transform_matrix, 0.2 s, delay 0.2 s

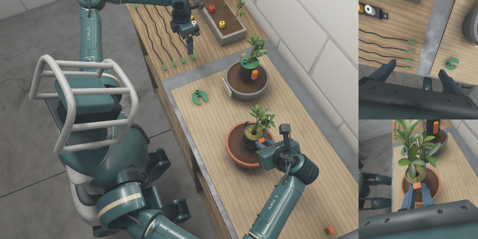R 494 -180 1040, -1 69 -72, 100 0 -1, 17. L 436 342 1013, 0 0 -100, 0 -100 0, 110. Base. Camera 189 -452 1922, 10 46 -88, 93 -36 -9
right matrix: 0.003 1.000 -0.007 0.494 0.722 0.003 0.692 -0.180 0.692 -0.007 -0.722 1.040; gripper: 0.017
left matrix: 1.000 0.001 0.002 0.436 0.001 -1.000 0.000 0.342 0.002 0.000 -1.000 1.013; gripper: 0.110
base: 0.000 0.000 0.000

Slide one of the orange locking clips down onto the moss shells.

right matrix: -0.007 1.000 -0.010 0.494 0.729 0.012 0.684 -0.178 0.684 -0.002 -0.730 1.025; gripper: 0.000
left matrix: 1.000 0.001 0.001 0.437 0.001 -1.000 0.000 0.342 0.001 0.000 -1.000 1.013
